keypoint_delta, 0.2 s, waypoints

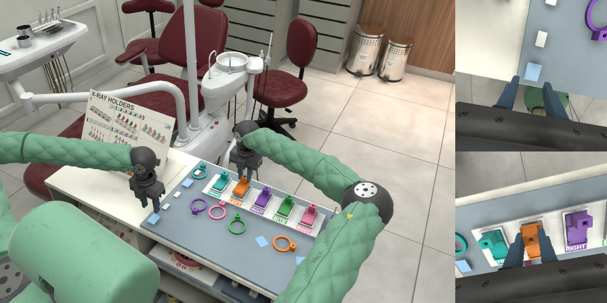R 75 974 1013, 0 100 0, 88 0 -47, 24. L -251 969 860, 1 100 0, 87 -1 -49, 41. Base. Camera 1055, 1 64 77, 100 -1 0

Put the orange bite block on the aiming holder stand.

R502500499505499496495500502 L502499499 B500500500
